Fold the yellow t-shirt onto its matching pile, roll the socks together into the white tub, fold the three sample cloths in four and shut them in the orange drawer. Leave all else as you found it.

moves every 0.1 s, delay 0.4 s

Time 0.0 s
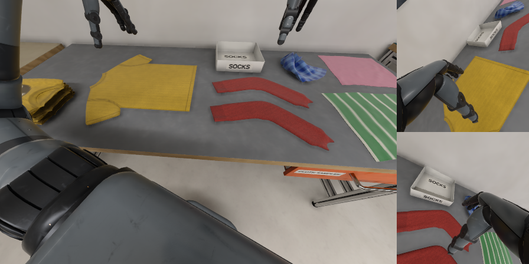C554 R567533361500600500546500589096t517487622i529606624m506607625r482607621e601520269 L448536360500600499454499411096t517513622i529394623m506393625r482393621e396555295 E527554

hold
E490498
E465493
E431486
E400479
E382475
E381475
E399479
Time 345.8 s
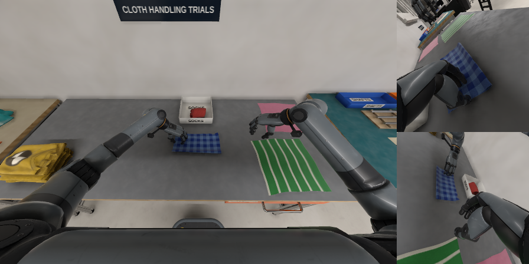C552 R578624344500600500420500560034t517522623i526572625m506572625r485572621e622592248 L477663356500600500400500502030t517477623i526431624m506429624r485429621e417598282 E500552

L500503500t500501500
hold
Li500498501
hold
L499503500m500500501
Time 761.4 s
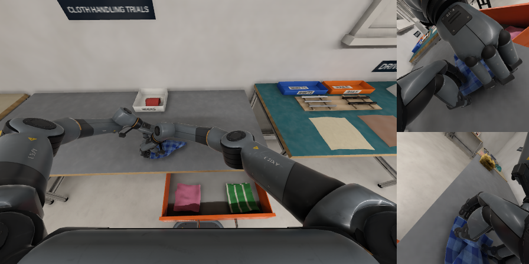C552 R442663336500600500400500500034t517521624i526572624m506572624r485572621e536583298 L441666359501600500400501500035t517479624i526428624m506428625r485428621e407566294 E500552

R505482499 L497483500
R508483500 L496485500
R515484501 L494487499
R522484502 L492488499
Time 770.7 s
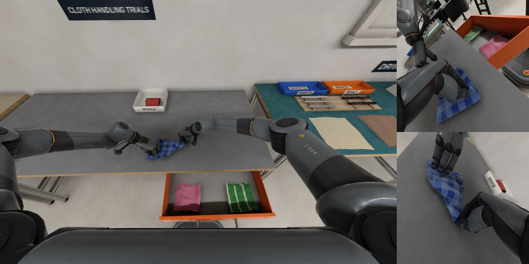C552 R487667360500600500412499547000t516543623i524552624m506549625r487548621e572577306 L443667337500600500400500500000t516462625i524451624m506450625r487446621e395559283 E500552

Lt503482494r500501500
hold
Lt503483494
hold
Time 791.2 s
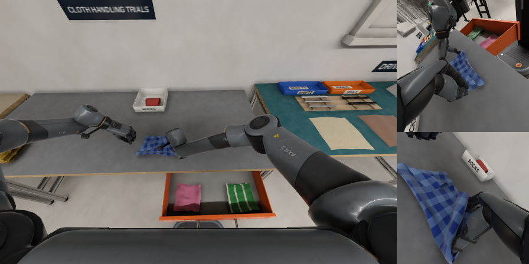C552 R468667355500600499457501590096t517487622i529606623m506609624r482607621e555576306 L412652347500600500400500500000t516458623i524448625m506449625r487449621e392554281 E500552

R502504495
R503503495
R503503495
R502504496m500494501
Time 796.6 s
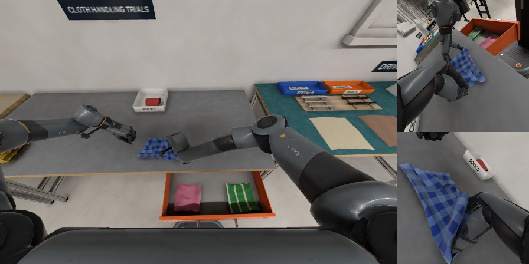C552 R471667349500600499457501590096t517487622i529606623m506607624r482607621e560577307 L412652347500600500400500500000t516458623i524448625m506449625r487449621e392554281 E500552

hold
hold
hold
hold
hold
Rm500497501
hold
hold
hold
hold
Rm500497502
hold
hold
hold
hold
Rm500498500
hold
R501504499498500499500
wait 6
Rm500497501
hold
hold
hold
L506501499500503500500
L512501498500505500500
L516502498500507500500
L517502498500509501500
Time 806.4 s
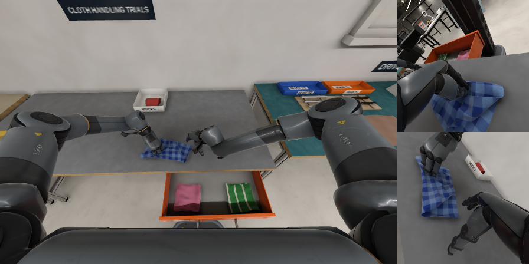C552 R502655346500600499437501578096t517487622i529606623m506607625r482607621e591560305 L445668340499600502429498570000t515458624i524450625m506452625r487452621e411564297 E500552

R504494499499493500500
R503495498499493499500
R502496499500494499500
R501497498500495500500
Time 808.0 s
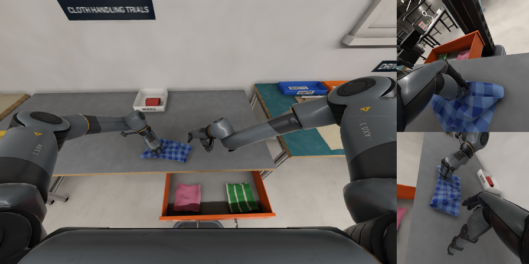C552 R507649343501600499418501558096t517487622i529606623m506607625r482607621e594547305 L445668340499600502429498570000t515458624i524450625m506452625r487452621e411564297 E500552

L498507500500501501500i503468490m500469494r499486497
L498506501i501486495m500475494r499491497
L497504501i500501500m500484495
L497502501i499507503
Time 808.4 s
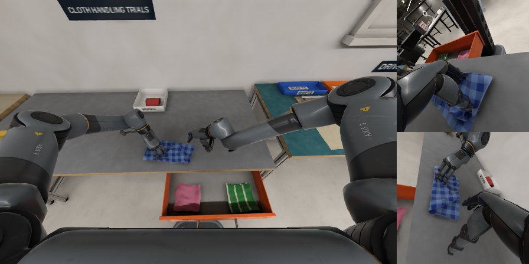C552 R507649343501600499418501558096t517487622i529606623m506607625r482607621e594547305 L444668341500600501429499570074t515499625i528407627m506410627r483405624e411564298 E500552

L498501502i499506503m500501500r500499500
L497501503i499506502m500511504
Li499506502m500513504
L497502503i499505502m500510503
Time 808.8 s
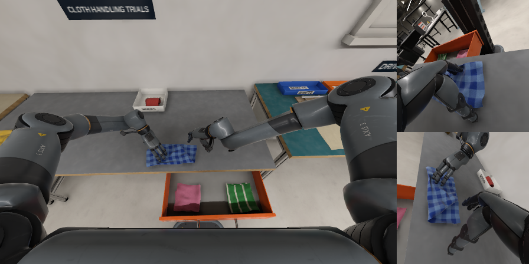C552 R507649343501600499418501558096t517487622i529606623m506607625r482607621e594547304 L443669341499600501429499571096t517513622i530389621m506380620r482394621e412565297 E500552

L496503503m500505502
L496503502m500504501
L496503502m500504502
L496503503i500501500m500505502
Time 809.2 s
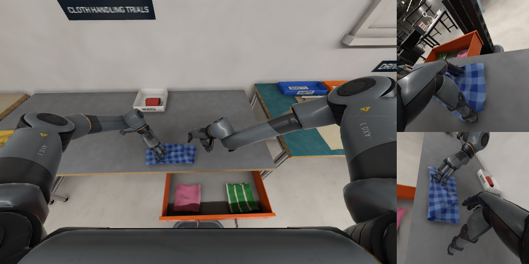C552 R507649343501600499418501558096t517487622i529606623m506607625r482607621e594547305 L442668342500600501429499571096t517513622i529395624m506389623r482393621e412566298 E500552

L497503503m500505502
L497504503i500499500m500506502
L496504503m500506501
L496504503i500496499
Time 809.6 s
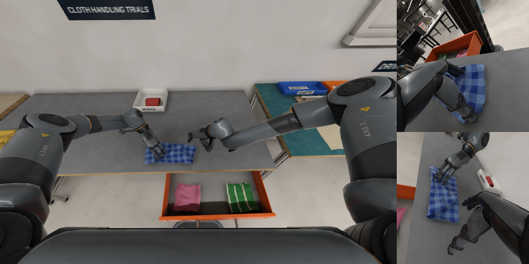C552 R507649343501600499418501558096t517487622i529606623m506607625r482607621e594547305 L441668343500600501429499571096t517513622i529396624m506390624r482393621e413566298 E500552

L496504503m500507501
L496504503i500497499
L496503503i500499500
L496503503
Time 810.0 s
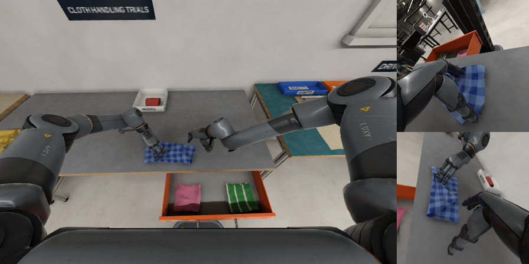C552 R507649343501600499418501558096t517487622i529606623m506607625r482607621e594547305 L440668344500600501429500571096t517513622i529396624m506391624r482393621e413567298 E500552

L496504503m500506502
L496504503
L496504503
L496504502m500507502
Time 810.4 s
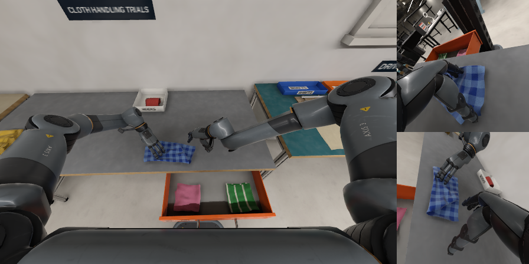C552 R507649343501600499418501558096t517487622i529606623m506607625r482607621e594547305 L439668345500600501429500571096t517513622i529394623m506393624r482393621e414568298 E500552

L496504502
L496504503
L496504503
L496504503
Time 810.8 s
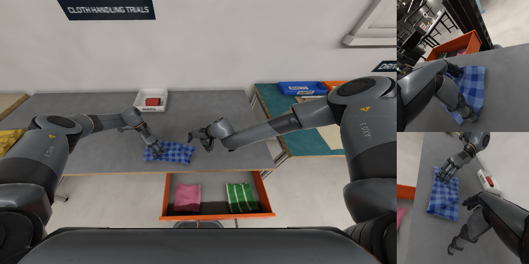C552 R507649343501600499418501558096t517487622i529606623m506607625r482607621e594547305 L438668346500600501429500571096t517513622i529394623m506392624r482393621e415569299 E500552

L496504503
L496504503
L496504502
L496504502
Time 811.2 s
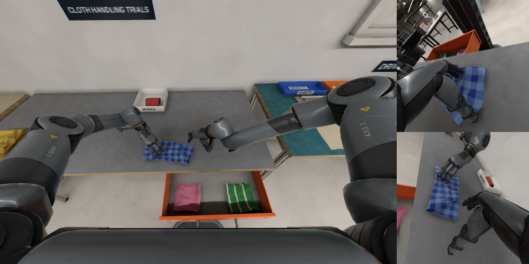C552 R507649343501600499418501558096t517487622i529606623m506607625r482607621e594547305 L438668347500600501429500571096t517513622i529394623m506393625r482393621e415569299 E500552

L496504503
hold
L497504501m500506501
hold
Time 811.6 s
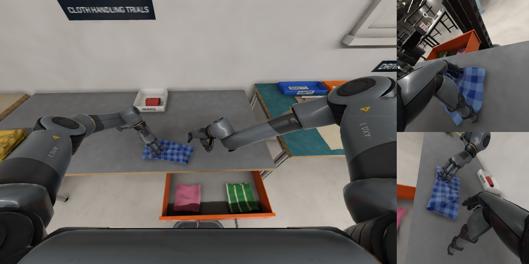C552 R507649343501600499418501558096t517487622i529606623m506607625r482607621e594547305 L437668348500600501429500571096t517513622i529394623m506393625r482393621e416570299 E500552

hold
L498504501
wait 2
Lm500505501
hold
Lm500504501
hold
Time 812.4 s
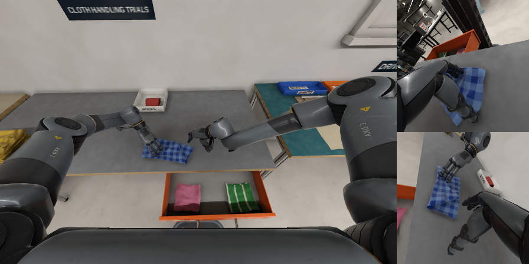C552 R507649343501600499418501558096t517487622i529606623m506607625r482607621e594547305 L436668349500600501429500571096t517513622i529394623m506393624r482393621e417571299 E500552

hold
hold
hold
Lm500504501
hold
hold
hold
Lm500504501
hold
Lm500503501
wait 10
Lm500503502
hold
hold
Lm500503501
hold
hold
hold
hold
hold
Lm500503500
hold
hold
hold
hold
hold
hold
hold
hold
Lm500503502
hold
hold
hold
hold
hold
hold
hold
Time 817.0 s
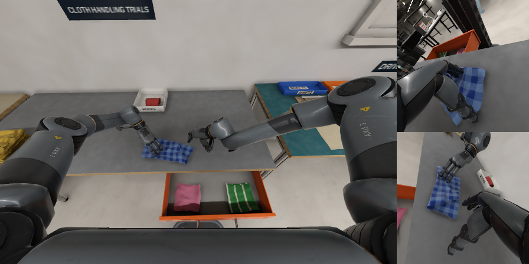C552 R507649343501600499418501558096t517487622i529606623m506607625r482607621e594547305 L436668349500600501429500571096t517513622i529394623m506393624r482393621e417571299 E500552

hold
hold
Lm500504500
hold
hold
Lm500503501
hold
hold
hold
Lm500503502
hold
hold
hold
hold
hold
hold
Lm500504501
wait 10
Lm500503500
hold
hold
Lm500503501
hold
hold
Lm500503502
hold
hold
hold
hold
hold
hold
hold
hold
Lm500504501
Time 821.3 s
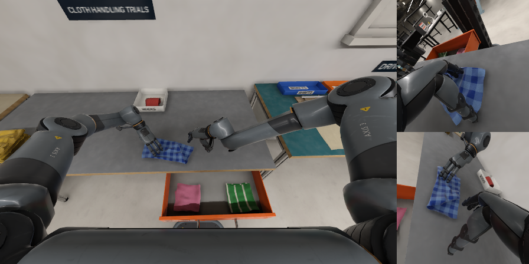C552 R507649343501600499418501558096t517487622i529606623m506607625r482607621e594547305 L436668349500600501429500571096t517513622i529394623m506393625r482393621e417571299 E500552

R499500501500502500500 L499501500
R497500501500505500500 L499496500500499502500
R495501500501507500500 L499491500500498502500
R495500500501507501500 L500487500m500499500
R496500499500507501500 L500486500500498500500m500497499
R496500500501507500500 L501488500500498500500
R497501500501506500500 L500492500
hold
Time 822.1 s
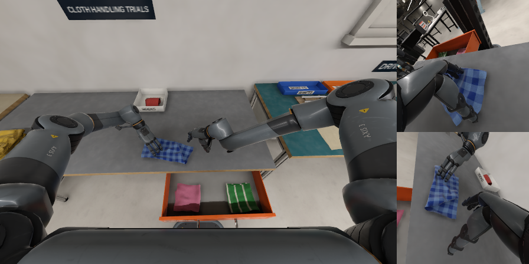C552 R506649343501600499422501563096t517487622i529606623m506607625r482607621e595549304 L436666348499600501428499570096t517513622i529394623m506396626r482393621e415568298 E500552

hold
R500500500
hold
Rt500501501i500499501m500499500r500499500 Lt500495501i500504501m500501500r500501500
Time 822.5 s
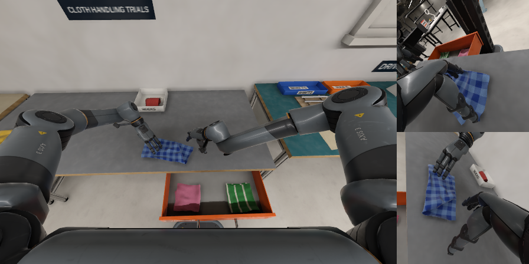C552 R504649344500600500429500570096t517487622i529606623m506607625r482607621e595553304 L436661349498600501427498568096t517513622i529394623m506393625r482393621e413564298 E500552

R499500500500501500500t500506502i499494501m500494500r501493500 L500499500500497500500t500487502i499511502m500506500r501507500
R498501500500503500500t500511502i499489501m500488500r501488500 L500497501500494500500t500483502i499515501m500512500r501512500
R498501500500504500500t500515501i499490500m500489500r501489500 L500496502500492499500t500486501i499512500m500512500r501511500
R498501500500505500500t500513500i499492499m500489500r501489500 L500496502500491499500t500489500i499510500m500512500r501511500
R497501500500506500500t500510500i499492500m500488500r501488500 L500497501499490499500t500489500i499511500m500512500r501511500
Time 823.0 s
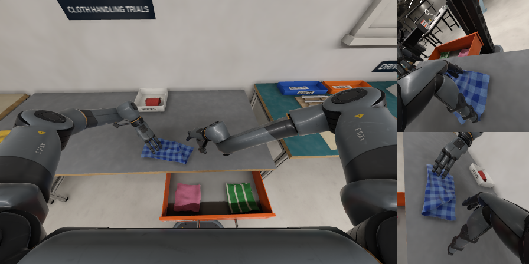C552 R504649343500600500429500571096t517487622i529606624m506607625r482607621e595553304 L436661349498600501427498568096t517512622i529395624m506394625r482393621e413564298 E500552

R497501500500506500500t500510500i499489500m500488500r501489500 L500496502499489499500t500488500i499511500m500512500r501511500
R497501500500506500500t500514500i499489500m500488500r501489500 L500496502500489500500t500488500i499511500m500512500r501511500
R497501500500506500500i499491500m500489500r501489500 L500496502500488500500t500491500i499512500m500512500r501512500
R497501500500507500500t500503500i500496500m500495500r500495500 L501496503500487499500t500491500i499512500m500512500r501512500
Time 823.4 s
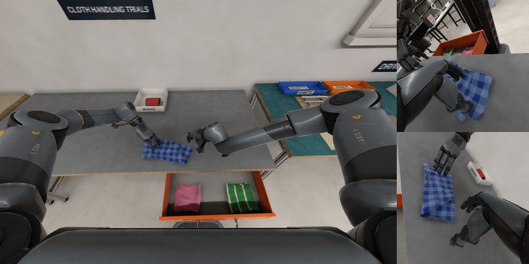C552 R503649344500600500433500574074t517503624i528592625m506593625r483593621e594555304 L436660349499600500420499560068t517494624i527412625m506407625r483407621e410563297 E500552

R497502500500508500500t500502500i500495500m500496500r500496500 L501496502500486499500t500491500i499513500m500512500r501512500
R496502500500508500500t500499500i500498500m500499500 L500497502500486499500t500490500i499507500m500512500r501513500
R496502500500508500500t500505499i500496499m500497499e492504503 L500497502500485499500t500496500i500505500m500506500r501506500
R496502501500508500500t500502500m500499500 L500497503500485499500t500495500m500505500r500505499
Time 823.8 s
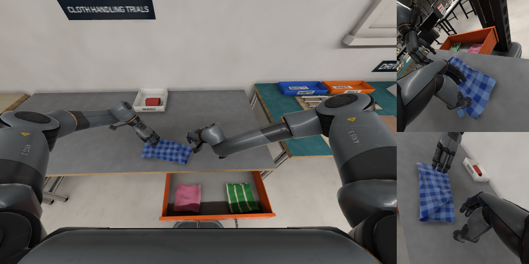C552 R502650344500600500440500580046t517517624i527580625m506578625r485578621e593557304 L436658350499600499411499545039t517480624i526426625m506423625r485422621e407562295 E500552

R496502501500508500500t500504499i500496499m500498499 L500497503500485499500t500496499i500503499m500501499
R497502500500508500500t500499500i500500501m500501500 L500497503500484499500t500498500i500501500m500502500r500502500
R497503499500509500500t500499500 L501498503501484499500t500499500
R496503500500509499500i500501500 L500498503501484499500i500499500
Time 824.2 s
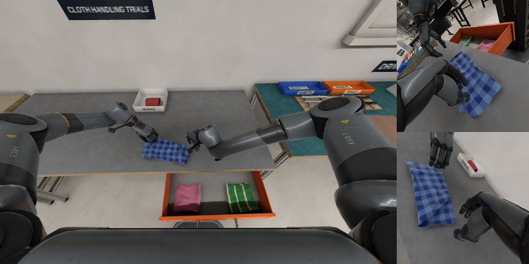C552 R500651344500600499451500587040t517518624i526575625m506574625r485575621e591559305 L436657351500600499403500525016t517470624i525438625m506437625r486436621e403560291 E500552

R496503501501509499500 L500498503500483499500
R496503501501509500500 L500499503500483499500
R497503500500509500500 L500499503501483499500
R496503499500509500500 L501499503501483499500
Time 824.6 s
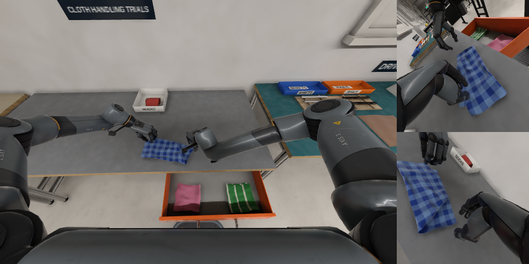C552 R499652344500600499462500593038t517520623i526574625m506574624r485575621e588562306 L436656353501600500400501501012t517468624i525439625m506439625r486438621e399558288 E500552

R496503500500509500500 L501500503500483499500
R496503501500509500500e490505502 L500501503500484499500
R497504501500509500500e490504502 L500501503500484499500e496495495
R497504500500509500500 L500502503501483500500
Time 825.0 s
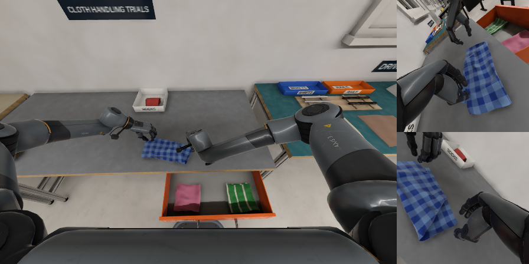C552 R497653344500600500475500597038t517519623i526574624m506574624r485575621e585566306 L437656354502600500403502476012t517467624i525439625m506439625r486439621e395557283 E500552

R497504500501509500500 L500502504501483500500
R497504500501508500500 L501503502500484499500
R497504500500508500500 L501503503500485499500
R497504501500509500500 L500504503501485500500
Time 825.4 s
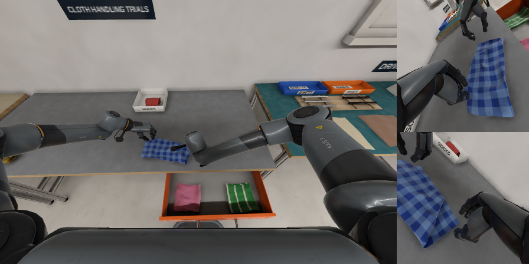C552 R496654345500600500489500599038t517519623i526574624m506574624r485575621e581568307 L437656356503600500412502453012t517467624i525439625m506439625r486439621e393555281 E500552

R497504501500509500500 L500504503501485500500
R497504500501508499500 L500504503500485500500
R498504500501507499500 L501504502500486500500
R498504500500507500500 L502504503500487500500
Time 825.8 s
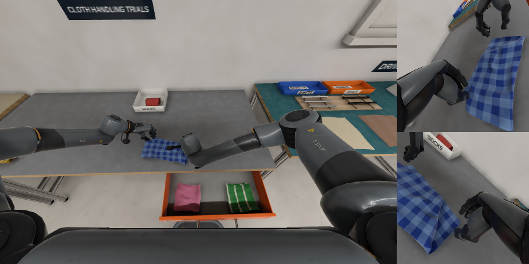C552 R494656345500600500501500600038t517519623i526574624m506574624r485575621e577572307 L437657357503600501426503433012t517467624i525439625m506439625r486439621e391555279 E500552

R498504501500507500500 L501504503500487500500
R498504500501507500500 L501504502501488500500
R498504500501506500500e492502500 L500504502501488500500
R498503500500505500500 L500504502500489500500
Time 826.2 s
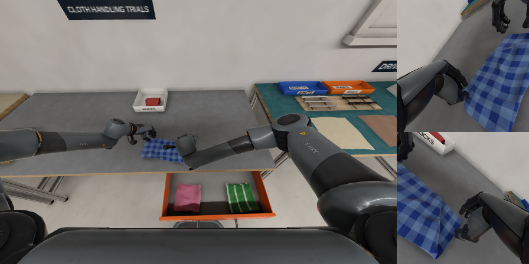C552 R493658345500600501514499599038t517519623i526574624m506574624r485575621e573575306 L437659359502600502443503418012t517467624i525439625m506439625r486439621e391555278 E500552

R499503501500505500500 L501504502500490499500
R498503500500505500500 L501504502500491500500
R499503500500505500500 L500504501500492500500
R500502500 L500502501500495500500
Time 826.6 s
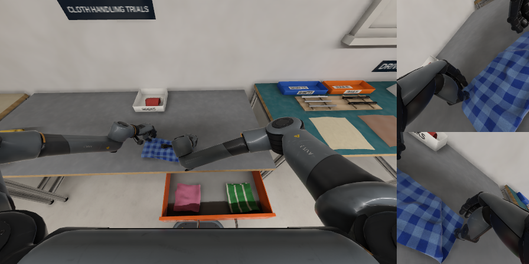C552 R492660345500600501524499597038t517519623i526574624m506574624r485575621e570577306 L437661360501600503460503409012t517467624i525439625m506439625r486439621e392556279 E500552

R499501500501501500500 L500501500
hold
hold
L501502500
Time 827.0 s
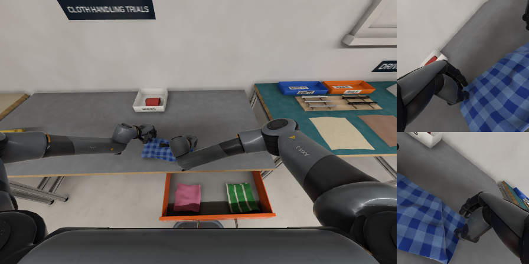C552 R492661345500600501531499595038t517519623i526574624m506574624r485575621e567579305 L437663361501600503473503404012t517467624i525439625m506439625r486439621e393557280 E500552

L503504500501500500500
L503505500
L503505499
L503505499
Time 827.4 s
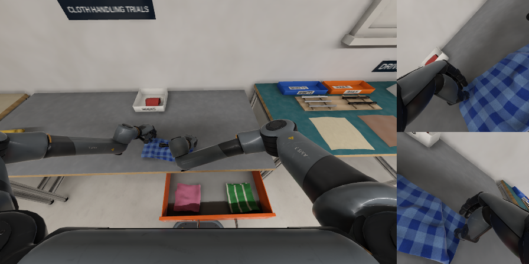C552 R491661346500600502532498595038t517519623i526574624m506574624r485575621e566579305 L437663361501600503474503403012t517467624i525439625m506439625r486439621e393557280 E500552

L503504499
L502502500
hold
hold
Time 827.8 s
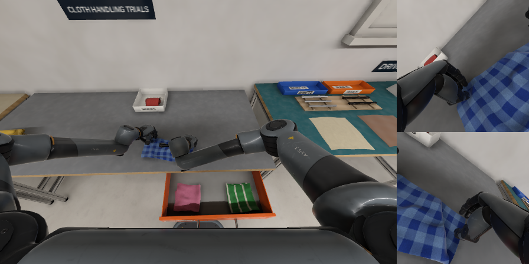C552 R491661346500600502532498595038t517519623i526574624m506574624r485575621e566579305 L439665361501600504474504403012t517467624i525439625m506439625r486439621e393559280 E500552

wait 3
L500502500
L500505500
L500506500
L500505500
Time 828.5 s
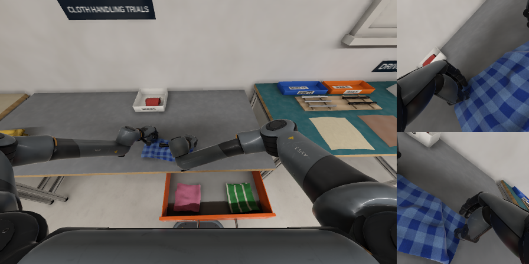C552 R491661346500600502532498595038t517519623i526574624m506574624r485575621e566579305 L439666360501600504474504403012t517467624i525439625m506439625r486439621e393560280 E500552

L500505500
L500505500
R500500500
hold
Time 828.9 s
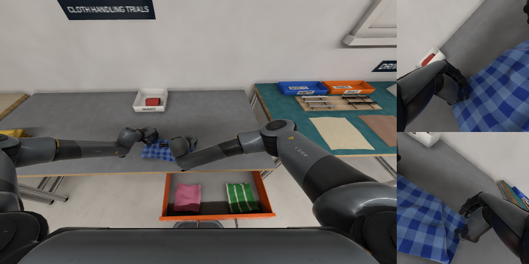C552 R491661346500600502532498595038t517519623i526574624m506574624r485575621e566579305 L439668360501600504474504403012t517467624i525439625m506439625r486439621e394562280 E500552

L499504500
hold
L500503499t501501500
Lt501501499
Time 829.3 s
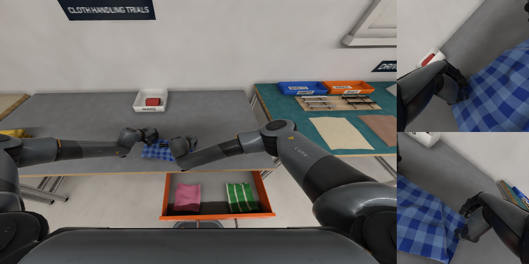C552 R491661346500600502532498595038t517519623i526574624m506574624r485575621e566580306 L439669361501600504474504403011t516467624i525439625m506439625r486439621e394563281 E500552

hold
hold
hold
Lt501502501i500501500m500501500r500502500
Lt501500500r500504500
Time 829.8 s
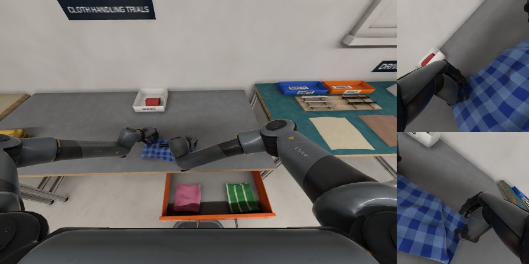C552 R491661346500600502532498595038t517519623i526574624m506574624r485575621e566579305 L439669361501600504474504403012t517467623i525439625m506439625r486439621e394563281 E500552

L499502498t500507502i501494501m500493501r500495501
L499502497t500521502i502479501m500481501r498480502
L499503496t500530501i502474501m500476500r498474501
L499504495t500529499i502476499m500476499r498475499
L498504495t500524498
L498504495t501518497m500492499r499492498
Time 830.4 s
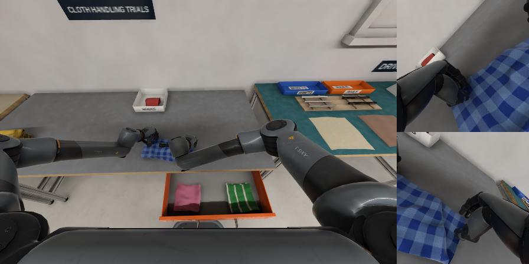C552 R491661346500600502532498595038t517519623i526574624m506574624r485575621e566579305 L439669361501600504474504403017t517469623i525436625m506436626r486437622e394563280 E500552

L499504495t501512498
L499503496t501506499
L499503496t501501500
L499503496t501498501
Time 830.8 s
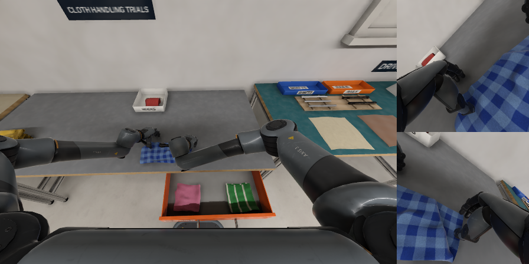C552 R491661346500600502532498595038t517519623i526574624m506574624r485575621e566579305 L439668359501600504474504403075t516500623i528408625m506409625r483409622e393562280 E500552

L498503496t501496501
L498503496t500495501
L499503495t500495501
L499504496t500495501
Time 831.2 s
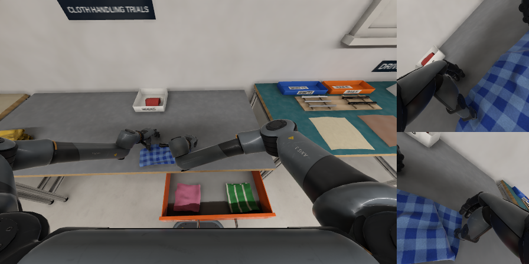C552 R491661346500600502532498595038t517519623i526574624m506574624r485575621e566579305 L439669358501600504474504403084t517508622i528408625m506407625r483407621e392562279 E500552

L498504496t500495501
L498504496
L498504496t500497500
L498504496t500498500
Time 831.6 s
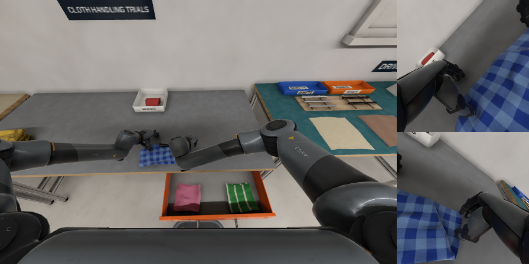C552 R491661346500600502532498595038t517519623i526574624m506574624r485575621e566579305 L438669357501600503474503403078t517502623i528408625m506407625r483407621e392562278 E500552

L498504496
L499503496
L498503495
L498504495t500502500
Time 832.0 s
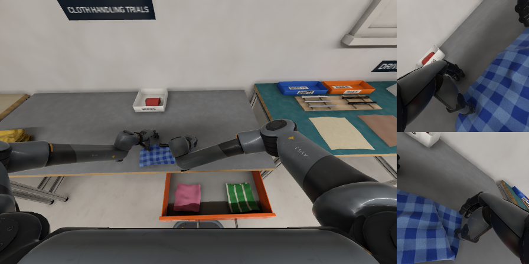C552 R491661346500600502532498595038t517519623i526574624m506574624r485575621e566579305 L438668355501600503474503403074t517498624i528408625m506407625r483407621e391562277 E500552

L498504496
L499503496t500503500
hold
L499504498t501503500
